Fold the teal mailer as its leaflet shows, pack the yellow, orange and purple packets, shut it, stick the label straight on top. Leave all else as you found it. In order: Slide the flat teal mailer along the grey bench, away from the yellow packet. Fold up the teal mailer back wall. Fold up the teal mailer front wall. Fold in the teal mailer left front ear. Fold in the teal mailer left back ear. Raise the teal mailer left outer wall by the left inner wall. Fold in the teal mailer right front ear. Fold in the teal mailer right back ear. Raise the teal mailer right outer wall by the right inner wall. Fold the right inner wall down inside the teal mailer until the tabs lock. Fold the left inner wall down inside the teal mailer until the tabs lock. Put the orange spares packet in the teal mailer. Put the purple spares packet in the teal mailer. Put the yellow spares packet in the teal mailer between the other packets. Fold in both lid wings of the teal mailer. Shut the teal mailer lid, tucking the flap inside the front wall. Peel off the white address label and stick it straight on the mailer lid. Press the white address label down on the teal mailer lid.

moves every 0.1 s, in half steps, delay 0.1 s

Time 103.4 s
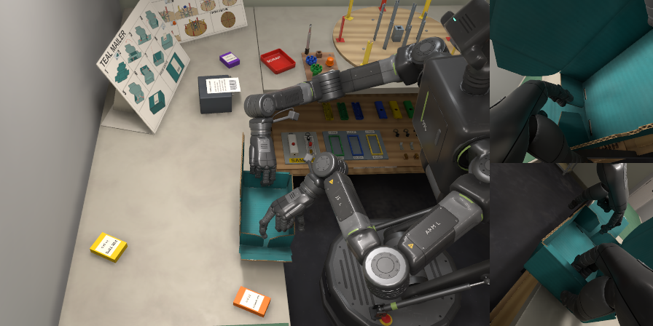C548 R520781484495599489515490402006t516537623i525560625m506557624r490543557l478541552e573753559 L530777435497595468597510521091t515506624i523401626m506400625r490460566l478461559e580734380

R503496502t503532483i495480491r500500499
Rt502533482i495479491m497484492
hold
R502498501
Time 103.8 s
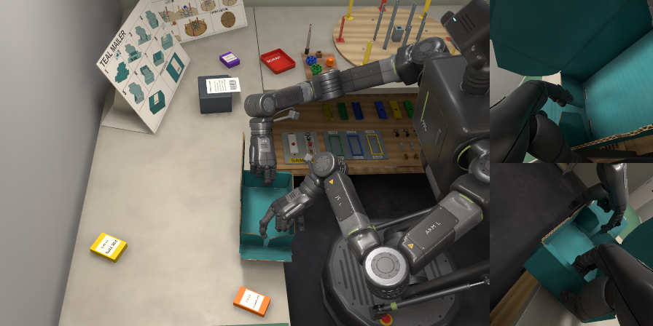C548 R520781484495599489515490402006t517538623i525560625m508557625r490542556l478542551e573753559 L530777435497595468597510521091t515506624i523401626m506400625r490460566l478461559e580734380

hold
hold
R486498510 L487498509
R472498518 L472498518
R463498524 L462498523
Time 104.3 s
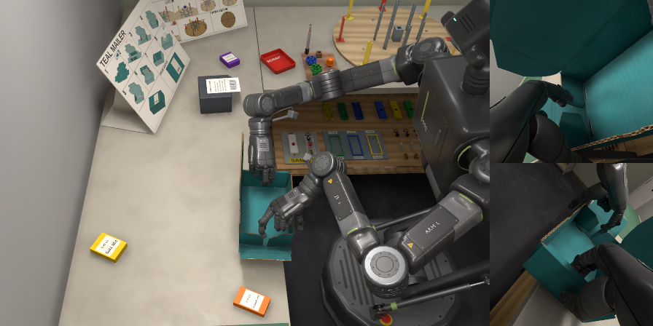C548 R517781485495599489515490402006t517538623i526560625m507557625r490542556l478542551e572752559 L527777437497595468597510521090t515506624i523401626m506401625r490460566l478461559e578734382

R463498524 L460500525m501499500
R465496525 L463500524500502500500
R466496523 L464498522m501498500
R464496522 L464498522
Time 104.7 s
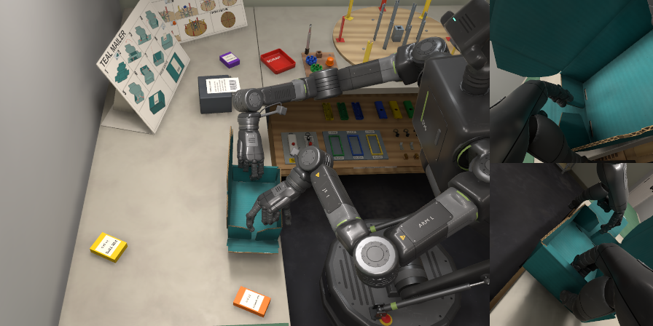C548 R509781490495599489515489402006t517538623i526560625m507557625r490542556l478542551e570749557 L519777441497595468597510520090t515506624i523401626m506402625r490460566l478461559e575734388

R464498522 L462500523m500497500
R463498524 L463500524
R467498522 L465498521e483492530
R479496515 L478498512e488492519
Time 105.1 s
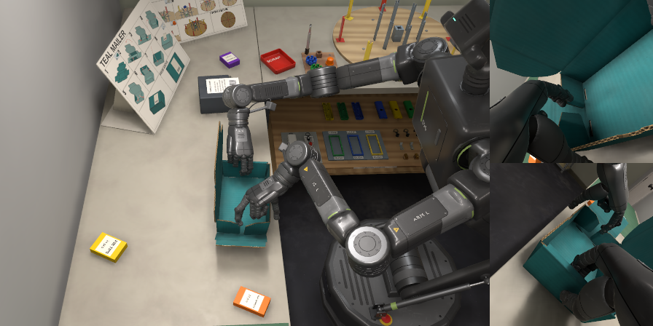C548 R502781495495599488515489402006t517538623i526560625m507557625r490542556l478542551e566745554 L512777446497595468597510520090t515506624i523401626m506401625r490460566l478461559e571733395

L492498505m501497500
Rt503533483i494478490m498484491r500501499
hold
hold
